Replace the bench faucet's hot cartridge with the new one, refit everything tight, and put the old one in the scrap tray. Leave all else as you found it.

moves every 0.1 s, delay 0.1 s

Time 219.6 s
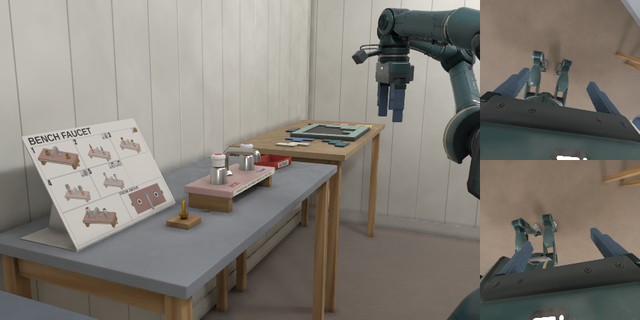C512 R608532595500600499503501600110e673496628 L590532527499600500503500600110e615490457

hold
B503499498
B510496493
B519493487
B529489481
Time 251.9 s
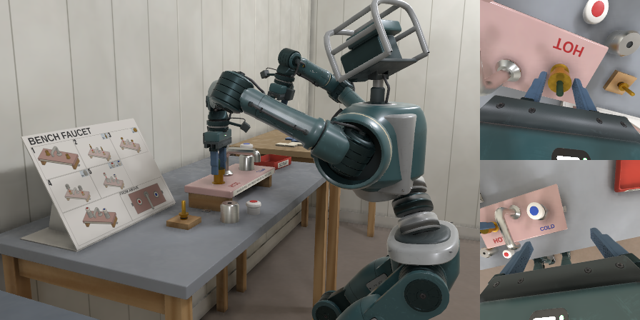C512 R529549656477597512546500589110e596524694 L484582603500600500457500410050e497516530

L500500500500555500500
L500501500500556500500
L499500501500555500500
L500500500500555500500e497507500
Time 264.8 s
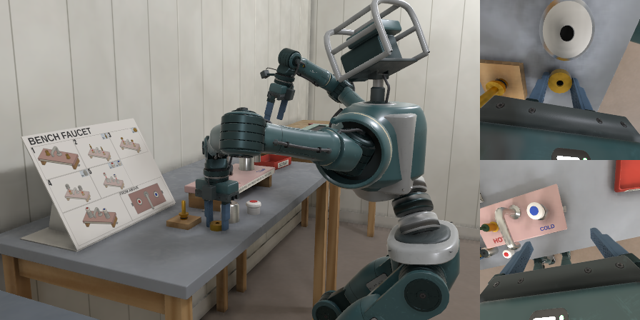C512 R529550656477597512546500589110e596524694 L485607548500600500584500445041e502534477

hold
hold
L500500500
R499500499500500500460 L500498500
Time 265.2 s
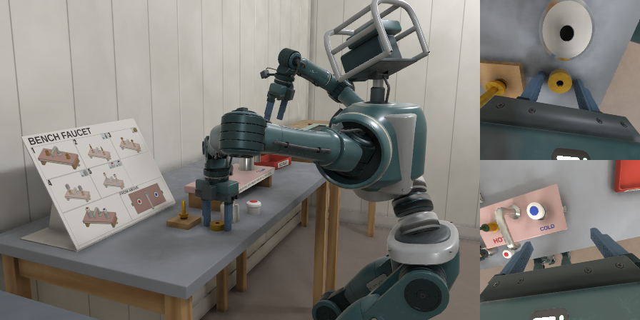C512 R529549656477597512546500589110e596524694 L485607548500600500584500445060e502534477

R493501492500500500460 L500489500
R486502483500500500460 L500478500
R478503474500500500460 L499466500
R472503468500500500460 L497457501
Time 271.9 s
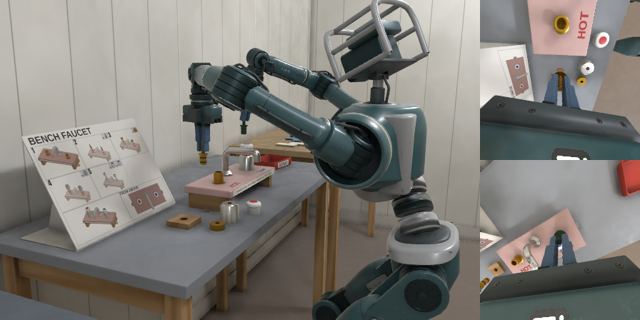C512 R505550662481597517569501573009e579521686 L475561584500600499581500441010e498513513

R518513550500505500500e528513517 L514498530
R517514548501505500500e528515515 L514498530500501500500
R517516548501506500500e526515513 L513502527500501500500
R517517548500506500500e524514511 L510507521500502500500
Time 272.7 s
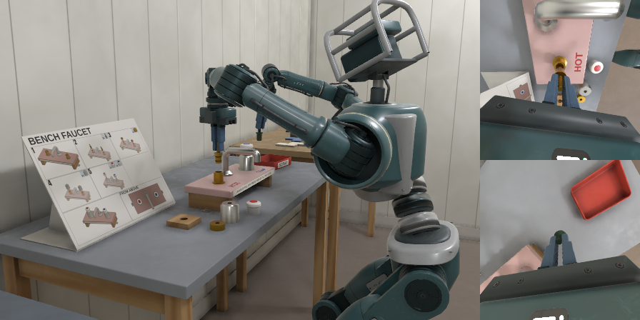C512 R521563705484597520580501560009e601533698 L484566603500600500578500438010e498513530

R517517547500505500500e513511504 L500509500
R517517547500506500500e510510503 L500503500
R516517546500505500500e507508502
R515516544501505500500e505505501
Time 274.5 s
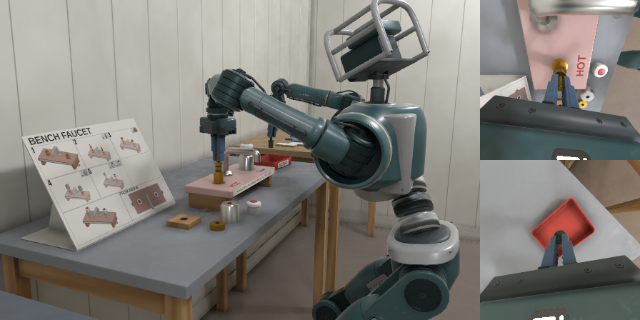C512 R534577742487597522587500549009e609539700 L484573603500600500578500438010e497515529

R500497500 L500500500
hold
hold
hold
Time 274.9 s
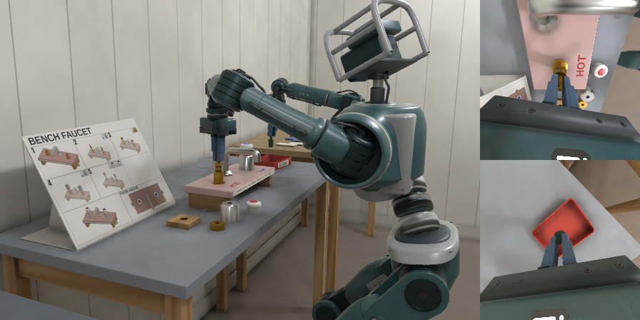C512 R534576742487597522587500549009e609539700 L484573603500600500578500438010e497516529

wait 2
L500505500
L500510500
L500515499
L500518499
L500519499
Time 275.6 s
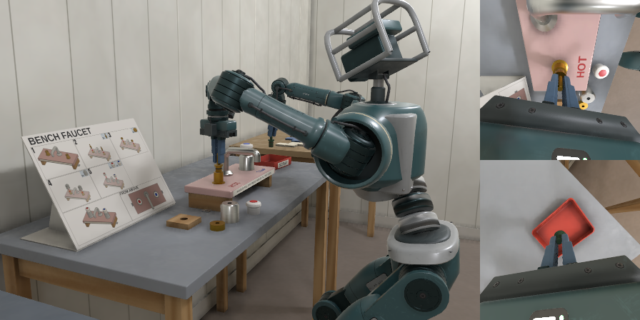C512 R534576742487597522587500549009e609539700 L484574603500600500578501438010e497516529

L500522499
L500522499
L500521499
L500517499
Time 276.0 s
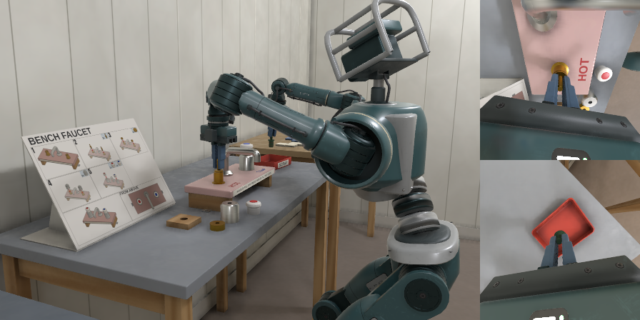C512 R534576742487597522587500549009e609539700 L484579603499600501578501438010e496518529

R499500500
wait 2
L500508499
L500502499499500499525
L500500499
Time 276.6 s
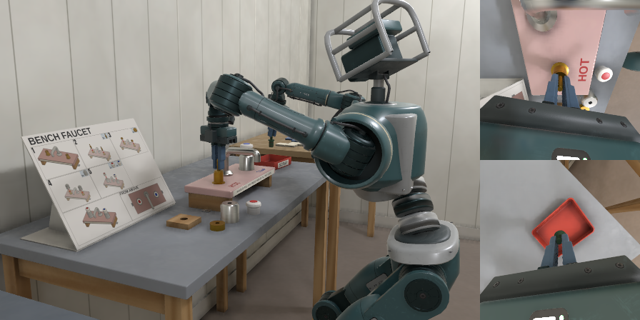C512 R534576741487597522587500549009e609539700 L484579603500600500578500438010e496518529

hold
hold
hold
hold
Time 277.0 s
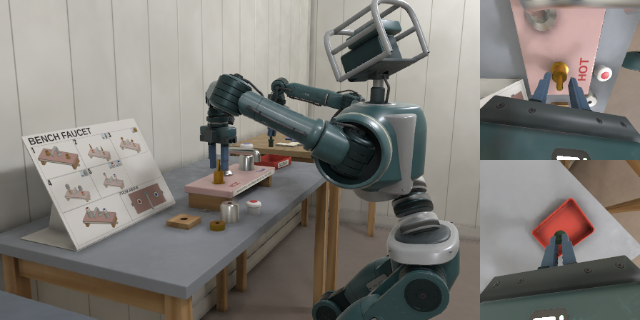C512 R534576742487597522587500549009e609539700 L484579603500600500578500438035e496518529

L500498500
L500488500
L500477500500500500525
L500469497
L500469491
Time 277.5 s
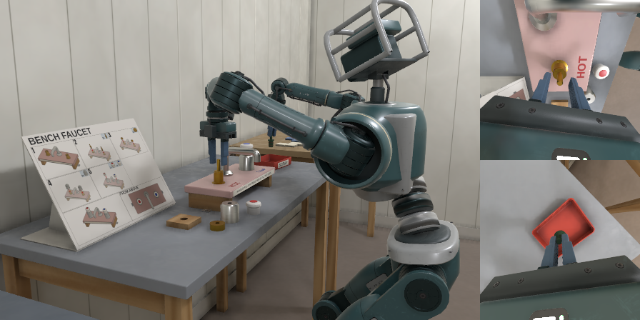C512 R534576741487597522587500549009e609539700 L484574603500600500578499438040e497516529

L500480479500499500500
L501494466500498500500
L501505456500498500500
L501510452500498500500
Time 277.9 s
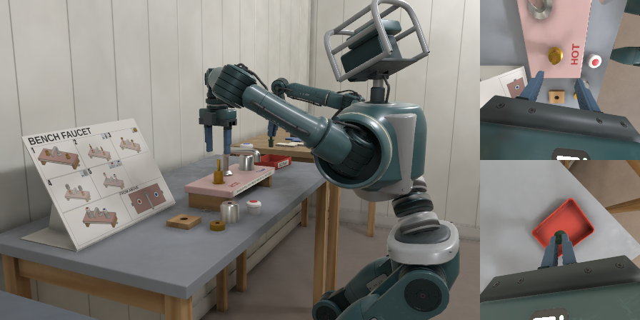C512 R534576742487597522587500549009e609539700 L484565594500600500579500439060e498513520

L501512450500497500500
L501512450
L501512449499498500500e510510452
L502513451499498499500e513511454
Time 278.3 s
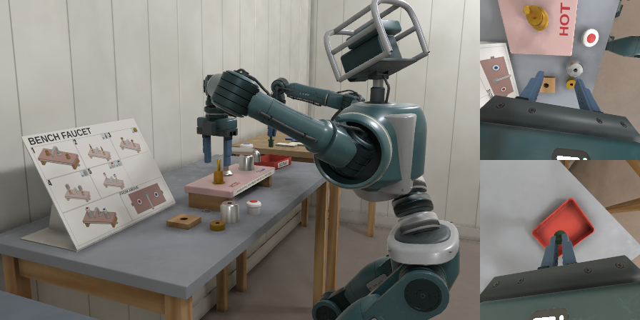C512 R534576742487597522587500549009e609539700 L485570572500600500581501442060e499516498

L502518456500497499500
L501526461
L500534473499499500500
L501538483
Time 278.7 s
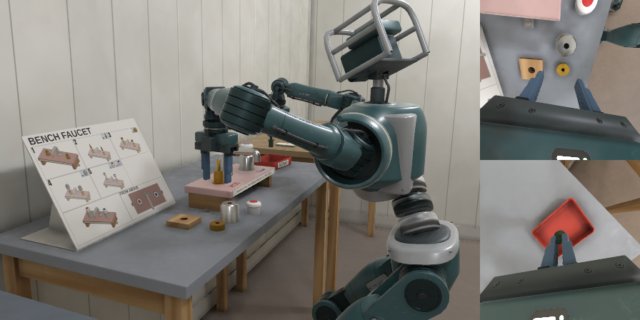C512 R534576741487597522587500549009e609539700 L485578553500600501583500445060e504524480

L501533492
L500524497
L500512499
hold
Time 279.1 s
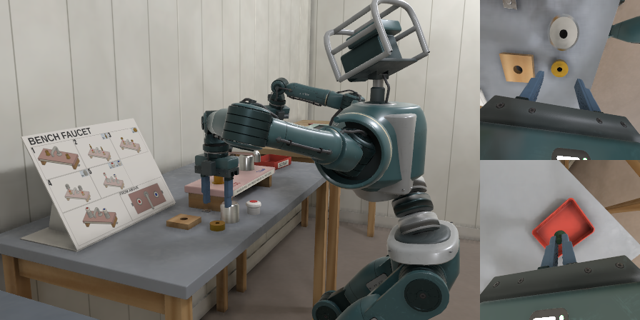C512 R534576741487597522587500549009e609539700 L485592548500600500583500445060e504530476

hold
hold
L500509500
L500518500
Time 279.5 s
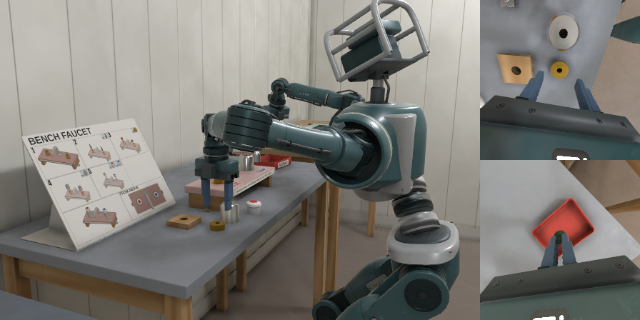C512 R534576742487597522587500549009e609539700 L485593548500600500583500445060e504530476

L500523500
L500524500e497505502
L501521500e497504503
L500516500500500500460e498504500
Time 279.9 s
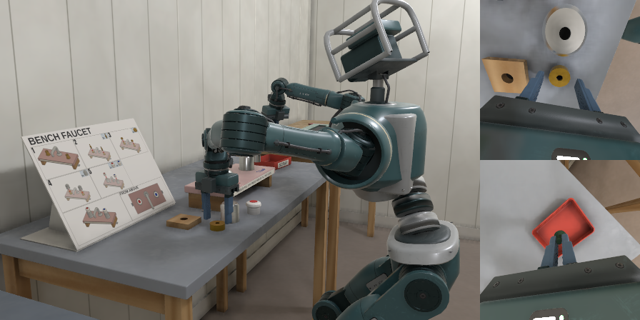C512 R534576742487597522587500549009e609539700 L486603548500600499583499445060e503533477

L500510500500500500460e498503502
L500505500500500500460e500500499
L500501500500500500460
L500500500500500500460
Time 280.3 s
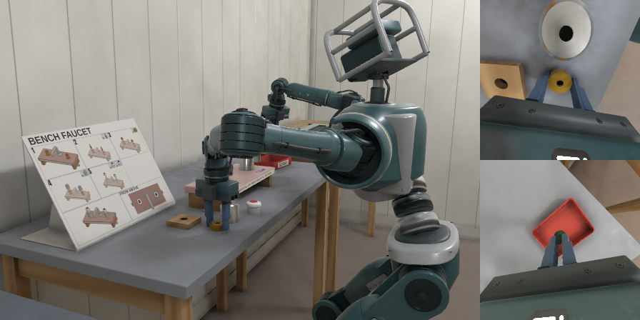C512 R534576742487597522587500549009e609539700 L486607548500600500583500445041e502534477

hold
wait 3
L500488500
L500474500
L500460501
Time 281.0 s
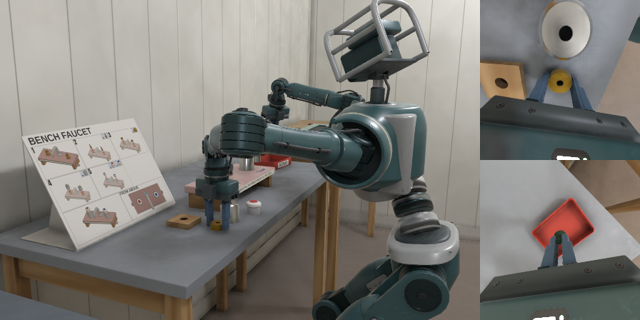C512 R534576742487597522587500549009e609539700 L486605548500600500583499445041e503534477

L500452503
L499449511500499500500
L499454520500498500500e497475519
L499461533500496500500
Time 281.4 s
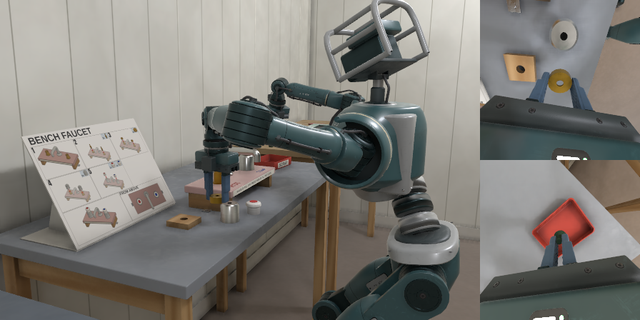C512 R534576741487597523587500549009e609539700 L486586550500600500584500445041e504528477

L499470542500494500500
L498478548500493500500
L498483551500492500500
L499486551500493500500
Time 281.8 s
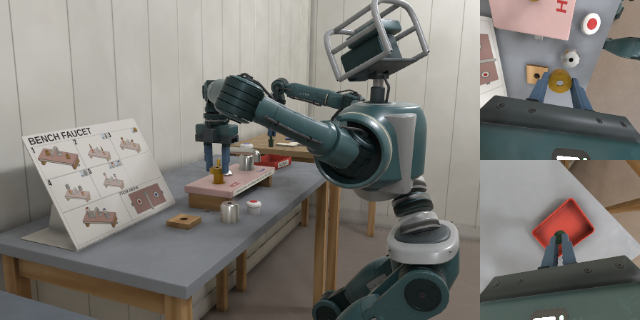C512 R534576742487597522587500549009e609539700 L485571567500600499588499452041e500517494

L499485551501493500500
L498486550501493501500
L498487548501493501500
L499493539500495500500
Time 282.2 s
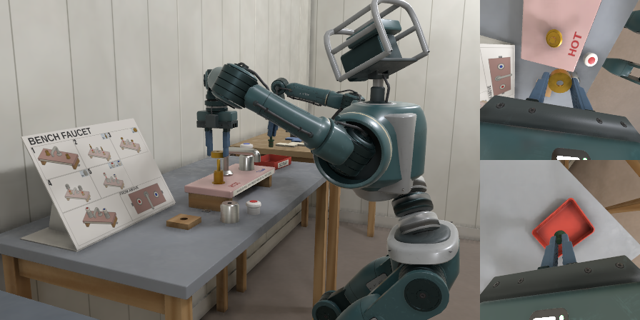C512 R534576741487597523587500549009e609539700 L484565590500600500593499462041e498512516

L499501528500496500500
L499512515e501502515
L500520505
L500521501
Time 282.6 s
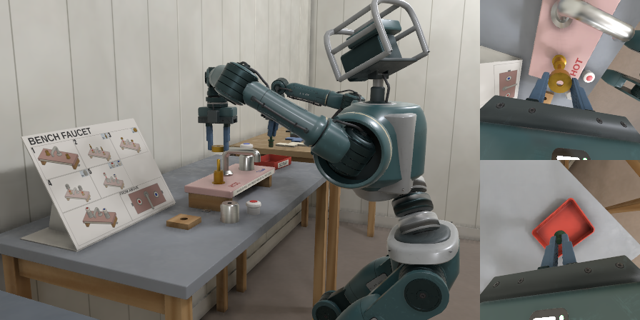C512 R534576742487597522587500549009e609539700 L484565603501600499595499468041e499512530

L499517500
L500510499
hold
L500499500
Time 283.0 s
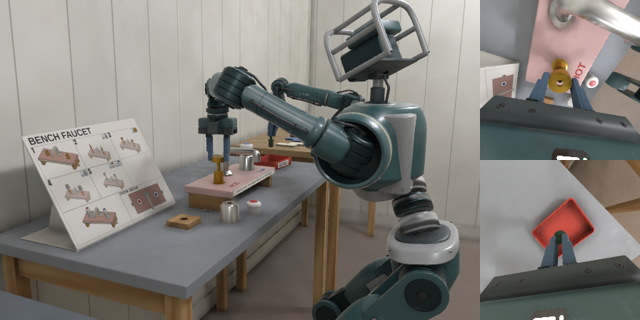C512 R534576742487597522587500549009e609539700 L484573603500600500595499468041e498514529

hold
hold
L500500501
L500501501
L500503500
